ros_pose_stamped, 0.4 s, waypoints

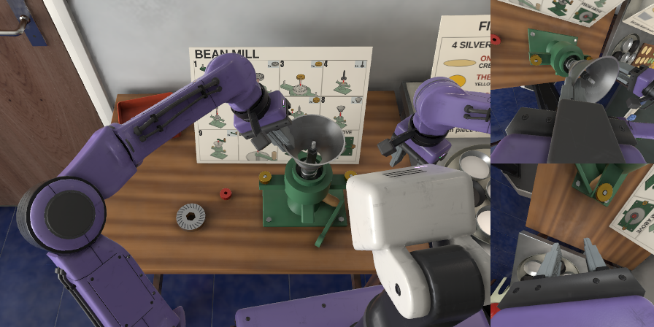R 401 -230 181, 0 0 -100, 90 44 0, 44. L 458 19 260, -9 -48 -87, -15 -86 49, 5. Base. Camera -34 160 979, 54 -6 -84, -16 -99 -3
right_pose: {position: {x: 0.4005, y: -0.2295, z: 0.1814}, orientation: {x: -0.527, y: -0.850, z: 0.000, w: 0.002}}
right_gripper: {position: 0.0440}
left_pose: {position: {x: 0.4580, y: 0.0192, z: 0.2605}, orientation: {x: 0.964, y: -0.083, z: -0.023, w: 0.250}}
left_gripper: {position: 0.0049}
base: {forward: 0.0000, left: 0.0000, turn_left: 0.000}

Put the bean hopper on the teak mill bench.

right_pose: {position: {x: 0.4017, y: -0.2211, z: 0.1863}, orientation: {x: -0.527, y: -0.850, z: 0.000, w: 0.002}}
left_pose: {position: {x: 0.4567, y: 0.0494, z: 0.3438}, orientation: {x: 0.964, y: -0.083, z: -0.023, w: 0.253}}
left_gripper: {position: 0.0000}
base: {forward: -0.0001, left: 0.0000, turn_left: 0.000}
